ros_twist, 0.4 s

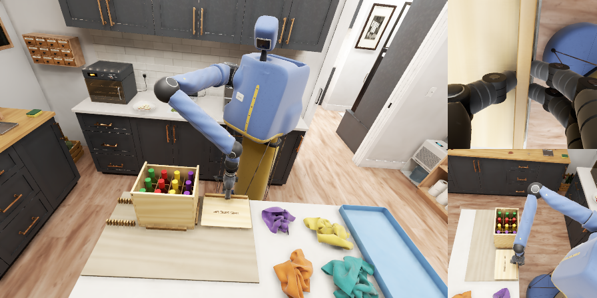R 454 192 56, 1 -1 -100, -71 -71 0, 9, tips 0 -16 176, 15 16 178, -15 16 177. Base. Camera 1115 705 1016, -61 -53 -59, -70 70 9

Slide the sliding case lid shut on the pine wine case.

twist: {linear: {x: -0.002, y: -0.002, z: 0.079}, angular: {x: 0.00, y: 0.00, z: 0.00}}
gripper: {position: 0.000}
thumb: {thumb_x: 0.000, thumb_y: 0.000, thumb_z: 0.000}
index: {index_x: 0.000, index_y: 0.000, index_z: 0.000}
middle: {middle_x: 0.000, middle_y: 0.000, middle_z: 0.000}
cmd_vel: {linear: {x: 0.000, y: 0.000}, angular: {z: 0.000}}
